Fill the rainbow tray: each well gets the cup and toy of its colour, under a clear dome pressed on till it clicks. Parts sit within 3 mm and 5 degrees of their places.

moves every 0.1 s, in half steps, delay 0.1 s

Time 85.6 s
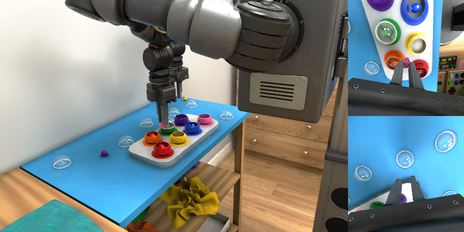C522 R498597540500600500583500556022e551504559 L490592469500600500541500409014e457491428

R527520635502524499500 L600490593500582500500e585490602
R524520634500524500500 L598498592501582497500e590496596
R524520629500524500500 L595506591501582497500
R524518618502522499500 L587514582502580499500
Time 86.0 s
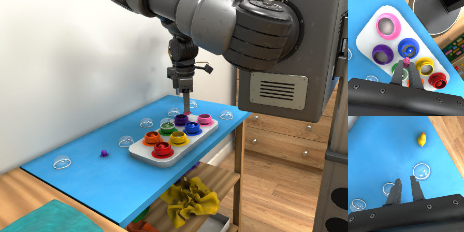C522 R504602568500600499591500541022e559507565 L510591488500600499482499402014e476490448

R519512603503522501500 L573516571502576499500
R513508573501516502500 L552516549502558499500
R506504543500510500500 L531510530502536499500
R502500519 L514506511
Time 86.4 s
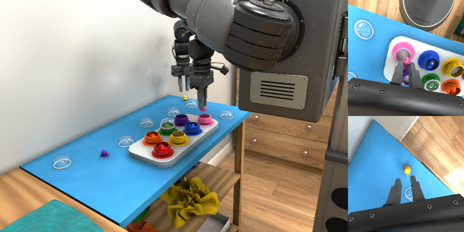C522 R507604585500600499596500529022e560511566 L523594500500600500443500418014e490491458

L503502501500506500500
L499500498
hold
R500500500
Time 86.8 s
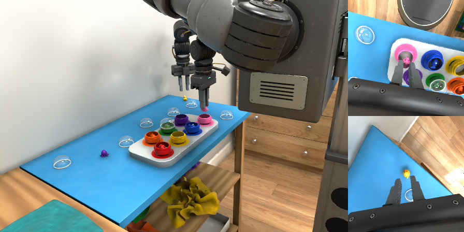C522 R507604585500600500596500529022e560511566 L523595500500600500440500420014e491492458

R500510500 L500504500501498502500
R500526500 L500512500
R502540499 L500526500500496500500
R502544499 L500540500
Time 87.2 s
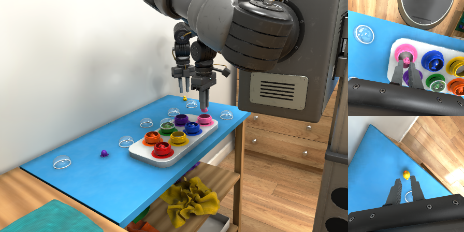C522 R507609586500600500596500529022e560514566 L523597500500600500442500419014e491494459

R500536500 L500542500
R500520500 L500534500
L500520500
L499510498
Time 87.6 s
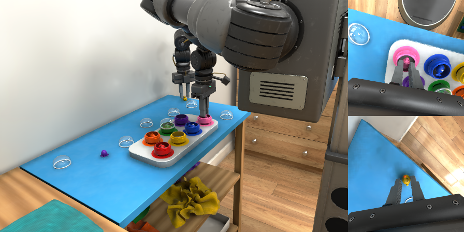C522 R507614586500600499596500529022e559517565 L523604500500600500442500418014e491499461

R500498500503500501487 L500504500500500500510
L500500500500500500503
R500500500500500500500
hold
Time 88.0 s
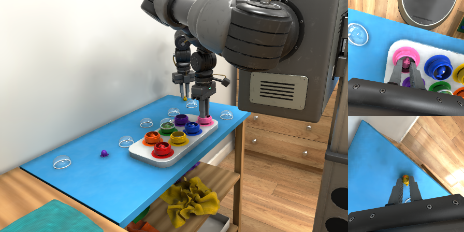C522 R507614586500600500596500529011e559517565 L523605500500600500442500418018e491499461

hold
hold
R498492496 L500490500
R499480494 L500474500
R498462475500492500500e508466503 L483452490500496500500
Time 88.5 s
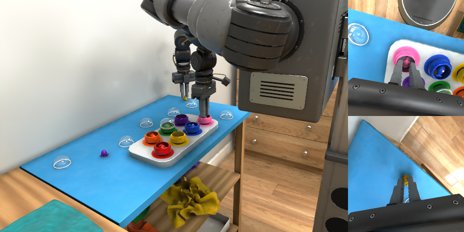C522 R507612585500600500596500529011e559516566 L523603500500600500442500418017e491498460

R496448443500474500500e511448504 L454432475500492500500
R492442412500446500500 L420436459502484499500
R491446395500418500500 L390464444500474500500
R489454387500398500500 L371492437500470500515
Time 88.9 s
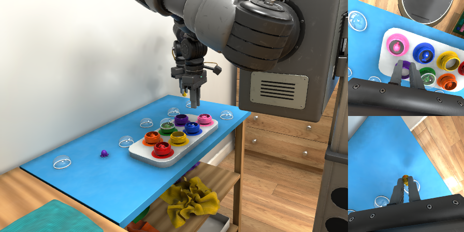C522 R506601569500600500579500561011e561505566 L508591493500600500452500412017e478488449

R490462384499392498500 L366510435500468500500
R491466381499390498500 L366520435500466500500
R490468380499392498500e462456464 L369522436500466500500
R489472380500392500500e457456458 L371526435500468500500
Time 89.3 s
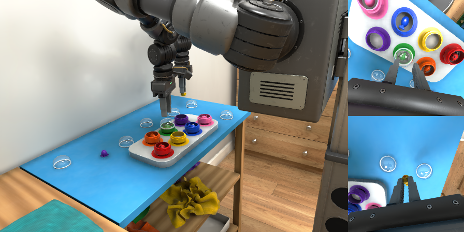C522 R504594545500600501513499599011e556495560 L480594479500600500474500403032e460490432

R490476380498392501500e451460449 L370528435498468501500
R491480381497394499500 L371528437498468501500
R490484378499392498500 L369528438500468500500
R488488379500392500500 L375526440500468500500
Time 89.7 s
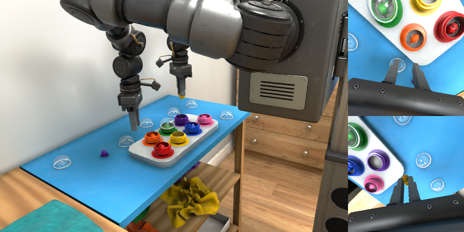C522 R502589520500600501439499579011e545487549 L453600466500600500497500400032e449495415

R489492376500392500500 L388522445501470502500
R489496378497394499500 L415514457501474502500
R492500379497392499500e446482412 L444508472499482503500
R492506379500392500500 L468502488498490501500
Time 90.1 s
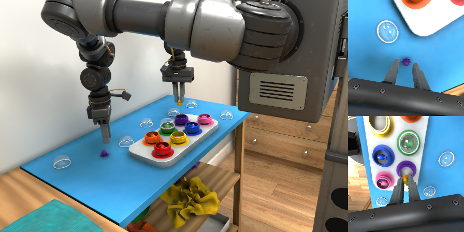C522 R499588494500600500401500513011e533484532 L434604456500600500516500401032e445499406

R491514381500392500500 L489500496
R490520389498396501500
R491524401497396499500 L500500500
R495522424500414500500
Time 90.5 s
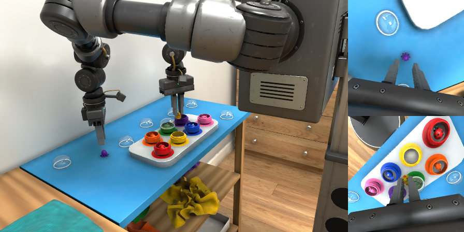C522 R497592471500600500420500440011e523484512 L432604456500600500518500402032e445499406

R498518451500440500500
R499512472498466501500
hold
R500500500500498500500
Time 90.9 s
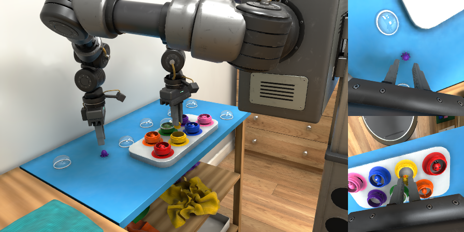C522 R497595463500600500441500419011e521486505 L432604456500600500517500402032e445499406

hold
R500500500
R500502500 L502502499
R500508500 L500520500
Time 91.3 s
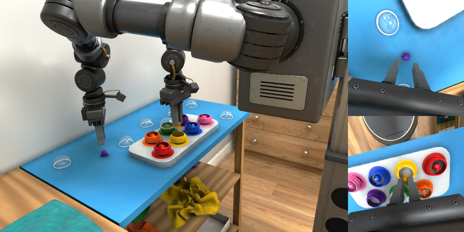C522 R496595463500600500441500419011e521486505 L432604456500600500517500402032e445499406

R500518500500498500500 L500538500
R500534500 L500548500
R500544500e488546508 L500544500
R500538500e490546511 L499528498
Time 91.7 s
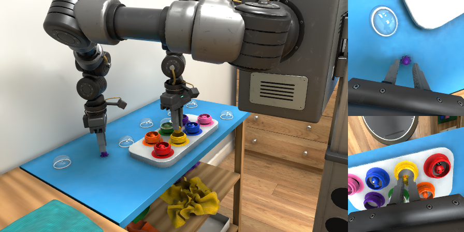C522 R496601463500600500442500419011e519491505 L432613456500600499517499402032e445506408

R501526502 L500512500
R500514500 L501502502
R502506499500500500503 L502500499503500501484
R500502500
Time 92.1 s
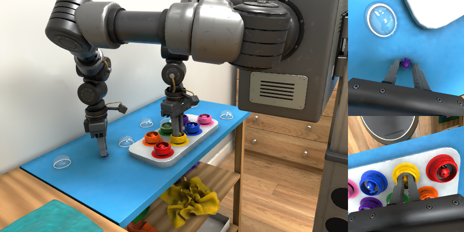C522 R497605463500600500442500419011e518496506 L432614456500600500517500402032e444507408

hold
hold
hold
hold
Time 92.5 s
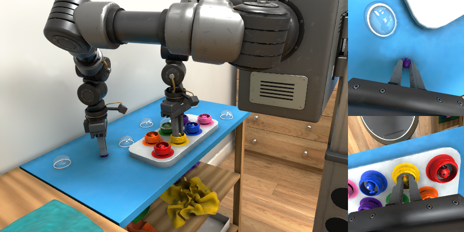C522 R496605463500600500442500419014e518496506 L432614456500600501517501402017e444507407

R502498499 L501498502
R500488500 L503492501
R503478503 L507482506500496500500
R518472521500506500500 L522470514500482500500
R537472538500514500500 L537462525500462500500
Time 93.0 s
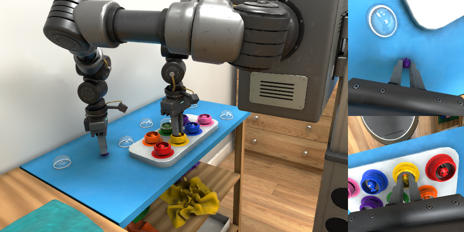C522 R497602464500600500441500419014e519493508 L433612457500600501520501402017e444505408

R549478557500526500500 L548460534497432499500
R555486565500536500540 L552460538497408499500
R558492566500540500540 L556464538500396500500
R557494564500542500540 L556466538500392500500
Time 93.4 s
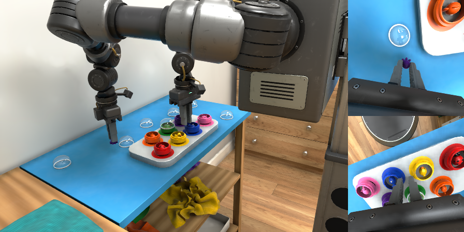C522 R507598476500600500426500433014e525489522 L443603464500600500567500426017e446503411

R557496564500542500540 L558468538500392500500e515496533
R558498566500540500536 L559470539500392500500e515498535
R560500565500540500500 L560472541500392500500e520492539
R560500565499542498500 L560474541499390498500e520490541
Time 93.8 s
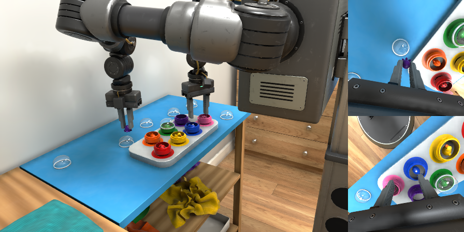C522 R519598489499600500409499458069e534489537 L455597472500600500600500494017e449503418

R558502566501540497500 L560476541499392498500e527480547
R558504566502540499500 L561478543500392500500e531482550
R557508564500540500500 L563482542500392500500e532482547
R557510564500540500500e570526574 L564484541500392500500e530494548
